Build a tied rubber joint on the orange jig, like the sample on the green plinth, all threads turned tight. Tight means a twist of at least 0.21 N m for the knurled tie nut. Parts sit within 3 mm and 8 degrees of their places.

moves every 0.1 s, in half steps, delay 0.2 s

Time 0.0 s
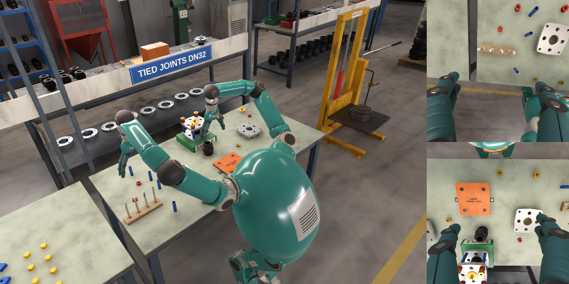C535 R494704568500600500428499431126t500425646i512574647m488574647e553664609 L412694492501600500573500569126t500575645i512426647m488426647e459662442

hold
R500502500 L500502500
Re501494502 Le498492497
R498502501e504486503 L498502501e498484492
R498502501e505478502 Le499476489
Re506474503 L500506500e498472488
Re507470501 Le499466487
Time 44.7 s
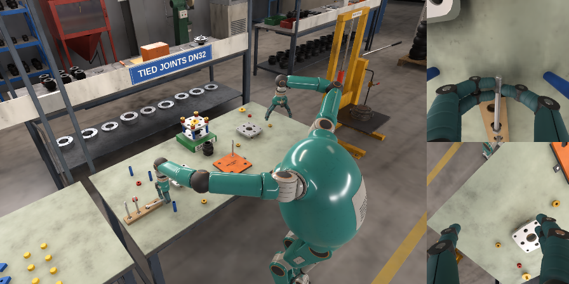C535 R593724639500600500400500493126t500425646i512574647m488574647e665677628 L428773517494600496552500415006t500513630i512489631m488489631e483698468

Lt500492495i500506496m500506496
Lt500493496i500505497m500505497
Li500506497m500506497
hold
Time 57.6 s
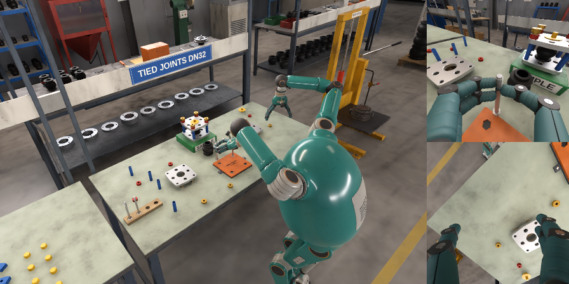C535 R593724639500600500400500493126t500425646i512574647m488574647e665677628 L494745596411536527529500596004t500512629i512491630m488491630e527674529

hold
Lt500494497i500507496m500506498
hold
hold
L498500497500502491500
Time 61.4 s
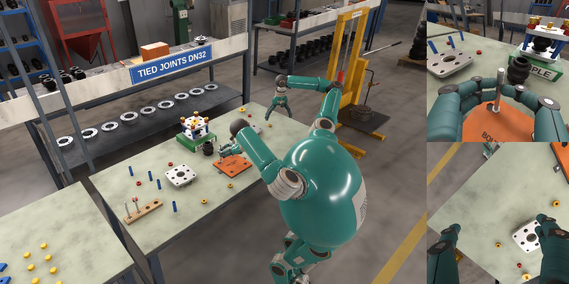C535 R593724639500600500400500493126t500425646i512574647m488574647e665677628 L500750592413538533535499594003t500512630i512492630m488492630e526674529

hold
L499500503t500494496i500503498m500504497
Lt500498499i500501500m500501499
Lt500501500i500499500m500499500
L500500500502498499500t500503500i500498500m500498500
Lt500504500i500497500m500496500
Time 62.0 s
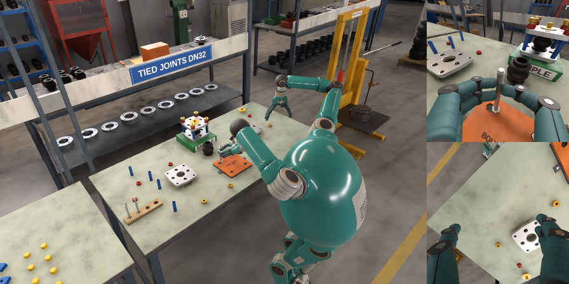C535 R593724639500600500400500493126t500425646i512574647m488574647e665677628 L500750592413538533535499594004t500512630i512491630m488491630e526674529

L500500500500500500500t500505500i500496500m500495500
Lt500507500i500491500m500490500
Li500492500
hold
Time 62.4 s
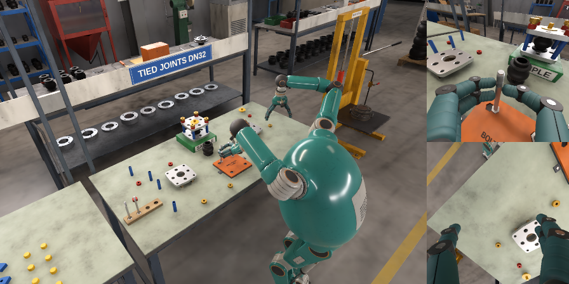C535 R593724639500600500400500493126t500425646i512574647m488574647e665677628 L500750592413538532534498594010t500516630i512488630m488488630e526674529

hold
hold
hold
hold
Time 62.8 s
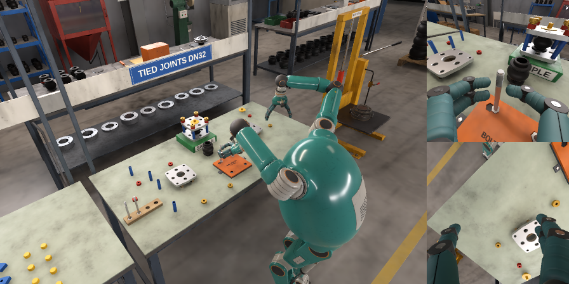C535 R593724639500600500400500493126t500425646i512574647m488574647e665677628 L500750592413538532534498594023t500521630i512481630m488480630e526674529

hold
hold
hold
hold
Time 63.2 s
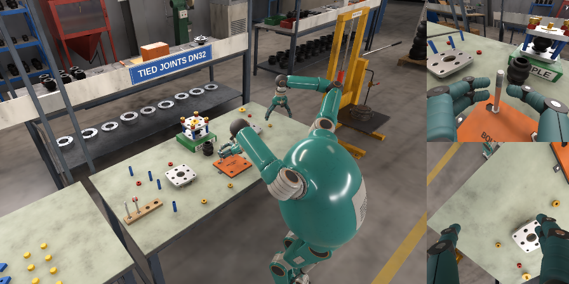C535 R593724639500600500400500493126t500425646i512574647m488574647e665677628 L500750592413538532534498594024t500521630i512481630m488480630e526674529

hold
hold
hold
hold
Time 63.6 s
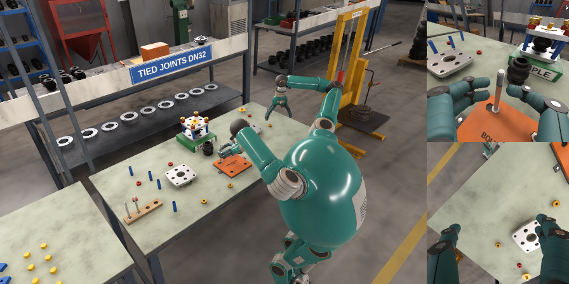C535 R593724639500600500400500493126t500425646i512574647m488574647e665677628 L500750592413538532534498594024t500521630i512481630m488480630e526674529

hold
L498500501501500506500
L497498502503500514500
L497494502507498521500
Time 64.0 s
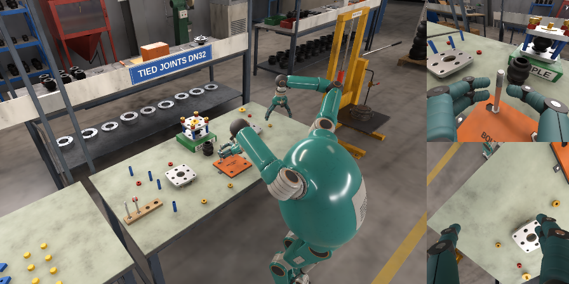C535 R593724639500600500400500493126t500425646i512574647m488574647e665677628 L500750592413538532534498594024t500521630i512481630m488480630e526674529

L497492502509498525500
L497494504507500526500
L497494504506500524500
L498496501505498518500
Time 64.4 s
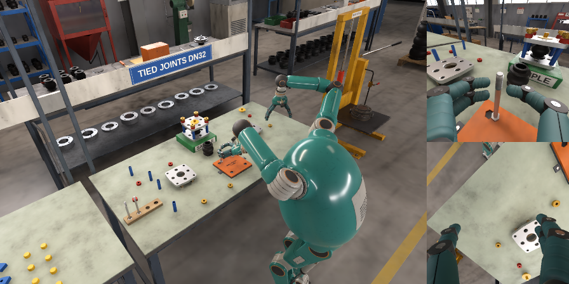C535 R593724639500600500400500493126t500425646i512574647m488574647e665677628 L499749593409524533534499594024t500521630i512481630m488480630e530678532

L497498499504498511500
L498498501503500505500
hold
hold
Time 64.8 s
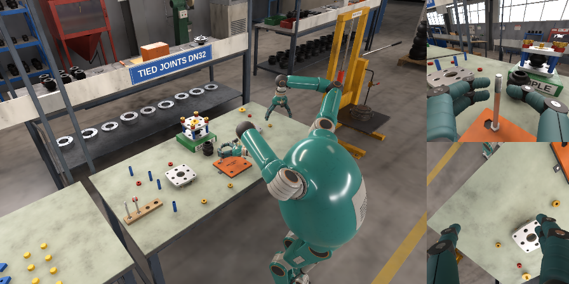C535 R593724639500600500400500493126t500425646i512574647m488574647e665677628 L499747593406510533533500594024t500521630i512481630m488480630e533682535

Lt500494499i500504500m500504500
Lt500493499i500505500m500505500
Lt500494500
Li500505500m500505500
Lt500498500i500505500m500505500
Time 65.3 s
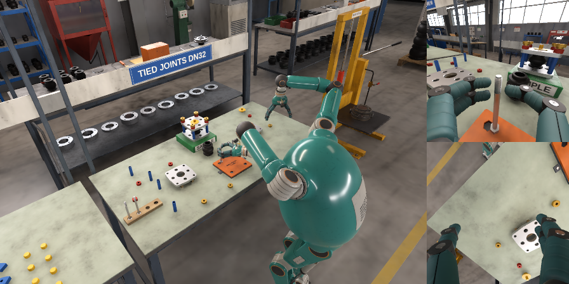C535 R593724639500600500400500493126t500425646i512574647m488574647e665677628 L499747593406509533533499594018t500518629i512483630m488482630e533682535

Lt500498500i500505500m500505500
Lt500497500i500505500m500505500
Lt500496500i500505500m500505500
Lt500501500i500505500m500501500
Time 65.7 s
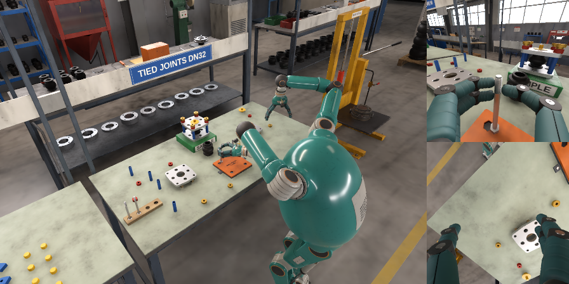C535 R593724639500600500400500493126t500425646i512574647m488574647e665677628 L499747593406509533533499594009t500514629i512488630m488488631e533682535

Lt500500499i500500499m500501499
Lt500497497i500502498m500503498
Lt500493496i500502497m500504497
Li500504498m500505498
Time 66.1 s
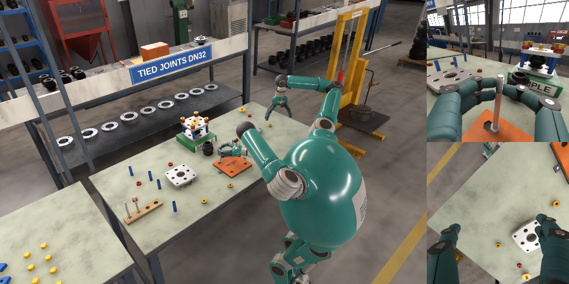C535 R593724639500600500400500493126t500425646i512574647m488574647e665677628 L499747593406509533533499594006t500514630i512492631m488490631e533682535

Lt500494497m500505498
hold
Lt500495498i500504498m500505498
Li500504498
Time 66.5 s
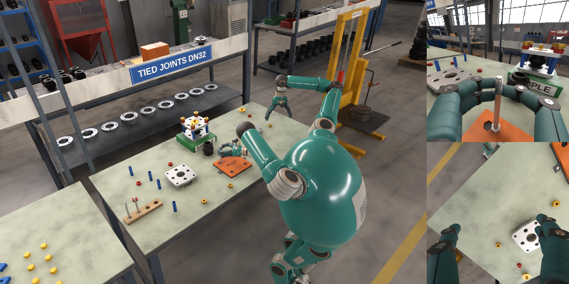C535 R593724639500600500400500493126t500425646i512574647m488574647e665677628 L499747593406509533533499594003t500511628i512492630m488491630e533682535

Lt500497499i500503499m500504498
Lt500503501i500497501m500498501
Lt500509502i500491502m500491502
Lt500510502i500489502m500489502
